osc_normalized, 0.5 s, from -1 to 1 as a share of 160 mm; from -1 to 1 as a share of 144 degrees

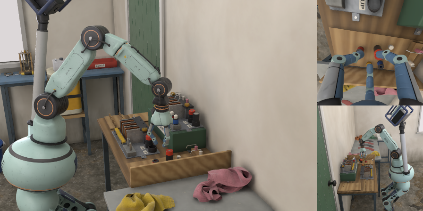R 400 -260 103, -1 1 -100, 92 -40 -1, 34, tips 0 -25 147, 22 12 146, -22 12 146. Base. Camera -87 -1645 782, 31 89 -33, 94 -33 -1

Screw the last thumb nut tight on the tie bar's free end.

[0.019, -0.408, -0.183, 0.003, -0.001, 0.267, 0.51, 0.000, 0.000, 0.000, 0.000, 0.000, 0.000, 0.000, 0.000, 0.000, 0.000, 0.000, 0.000]
